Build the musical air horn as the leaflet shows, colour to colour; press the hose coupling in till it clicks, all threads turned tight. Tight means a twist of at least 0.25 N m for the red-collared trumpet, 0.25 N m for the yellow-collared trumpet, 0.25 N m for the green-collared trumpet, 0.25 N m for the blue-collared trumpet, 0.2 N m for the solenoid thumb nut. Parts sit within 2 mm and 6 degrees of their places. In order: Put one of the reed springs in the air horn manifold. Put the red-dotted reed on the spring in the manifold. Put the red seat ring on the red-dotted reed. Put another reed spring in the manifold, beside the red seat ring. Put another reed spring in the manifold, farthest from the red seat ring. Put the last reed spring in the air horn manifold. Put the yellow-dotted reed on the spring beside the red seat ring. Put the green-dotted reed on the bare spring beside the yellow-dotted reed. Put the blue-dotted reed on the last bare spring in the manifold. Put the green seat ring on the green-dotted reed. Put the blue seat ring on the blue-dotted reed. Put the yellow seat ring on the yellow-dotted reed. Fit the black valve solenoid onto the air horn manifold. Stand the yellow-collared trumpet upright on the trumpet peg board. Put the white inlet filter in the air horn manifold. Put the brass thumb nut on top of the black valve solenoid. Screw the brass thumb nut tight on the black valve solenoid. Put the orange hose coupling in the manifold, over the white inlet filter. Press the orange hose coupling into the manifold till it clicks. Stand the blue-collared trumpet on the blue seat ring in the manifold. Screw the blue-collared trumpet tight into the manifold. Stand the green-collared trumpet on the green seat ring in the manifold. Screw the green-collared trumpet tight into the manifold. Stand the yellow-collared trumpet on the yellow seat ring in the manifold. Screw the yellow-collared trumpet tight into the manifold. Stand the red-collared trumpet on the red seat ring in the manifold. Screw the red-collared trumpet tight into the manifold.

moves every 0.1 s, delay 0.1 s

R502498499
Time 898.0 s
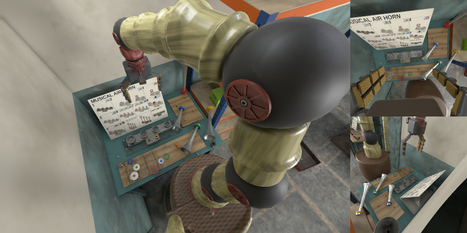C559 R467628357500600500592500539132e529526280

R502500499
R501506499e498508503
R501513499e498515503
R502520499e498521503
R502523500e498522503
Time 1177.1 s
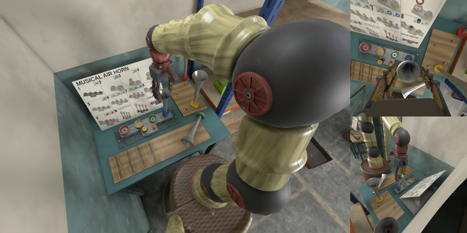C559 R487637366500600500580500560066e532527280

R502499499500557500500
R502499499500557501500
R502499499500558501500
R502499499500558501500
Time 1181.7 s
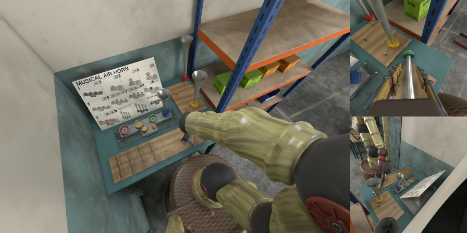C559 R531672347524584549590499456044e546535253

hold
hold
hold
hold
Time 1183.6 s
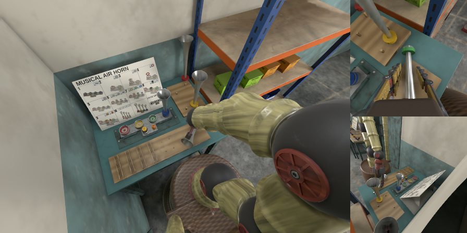C559 R531680348514590541589507455044e541533261

R501507499
R501503500
hold
hold
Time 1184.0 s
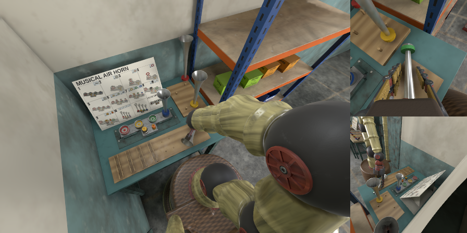C559 R531683348514590541589507455044e541535262

hold
R500499500500500500468
hold
hold
R501498499
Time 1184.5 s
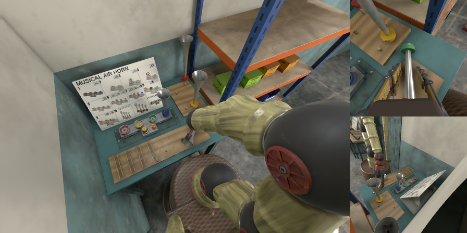C559 R531683348514590541589507455044e541535262

hold
hold
hold
hold
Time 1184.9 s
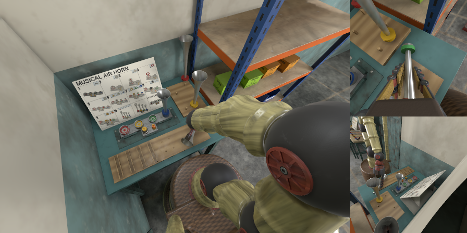C559 R531682348514590541589507455024e541535262

hold
hold
R501494500
R501486500
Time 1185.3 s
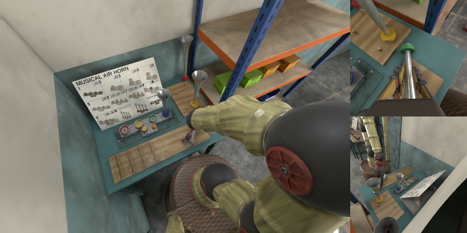C559 R531682348514590541589507455022e541535262

R500478499500499499500
R497473498500497498500e506491483
R492473496499492494500e510497479
R484474493499485489500e515502481
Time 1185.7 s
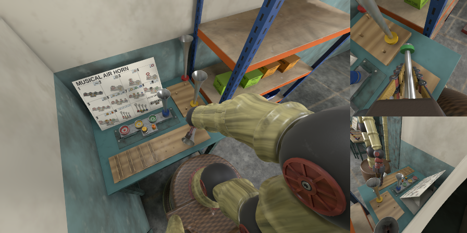C559 R531675347514590541590506457022e542532257

R476477490498479484500e518505489
R471480488497476481500e515502502
R469483488495474480500e507497514
R468484488494473479500e499494520
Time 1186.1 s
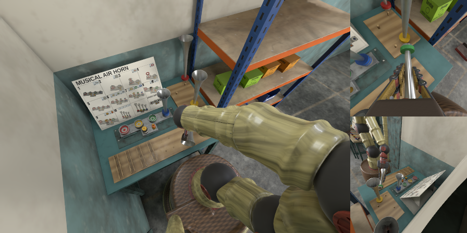C558 R522665344522587544597485482022e549532253

R468484488494474479500
R468484487493474479500
R468484487492475478500
R470485488492475477500
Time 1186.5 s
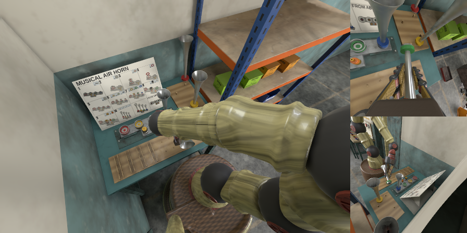C559 R508659339531583547588456520022e547530261

R470486492491476477500
R472487495491476477500
R473488498490476477500
R475490501489477477500
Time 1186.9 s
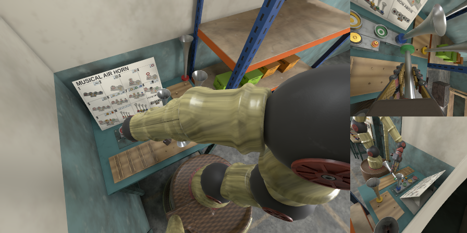C559 R496654335541577550557436552022e536528268

R476491505489478477500
R477493509489478477500
R478494512488479476500
R480496515487480476500
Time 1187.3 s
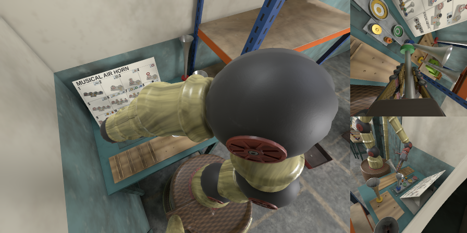C559 R485650337549570552513435575022e522529274

R481497518487480476500
R482498520486480476500
R483498521486481476500
R483499522485482476500
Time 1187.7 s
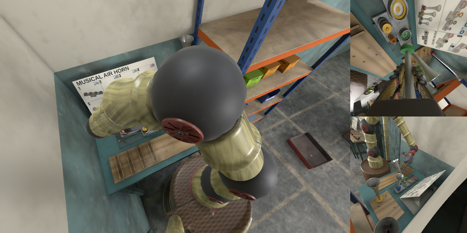C559 R477649344557562554470455584022e507533280

R484500520486484477500
R487501516489487481500
R490502512491489486500
R494504509493492489500
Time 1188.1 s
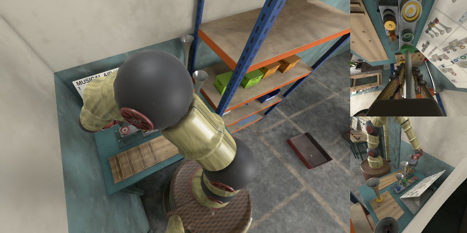C559 R470650352564553555442486580022e494538285

R496506506495495492500
R498509503
R500507501499499499500
hold
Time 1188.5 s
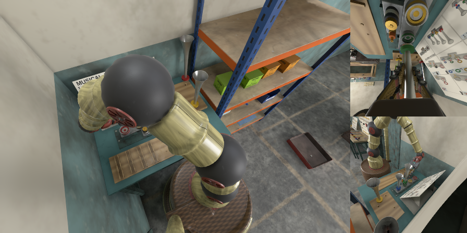C559 R467653355566550556435500576022e488542288

hold
hold
hold
hold
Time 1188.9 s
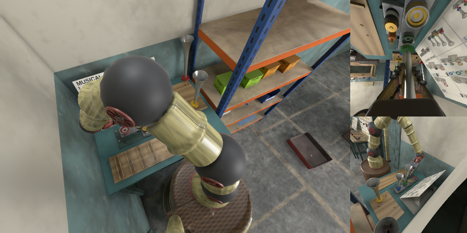C559 R467654355566550557434501575022e488542288

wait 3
R501503501501500501500
R501508502502500502500
R502510502
R502507502501500501500
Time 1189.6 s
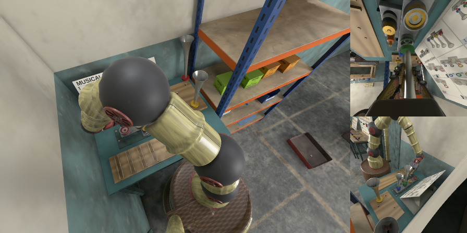C559 R467657356565550557435498576022e487543289

R501505501
R501504500
R501504499500499501500
R501505500
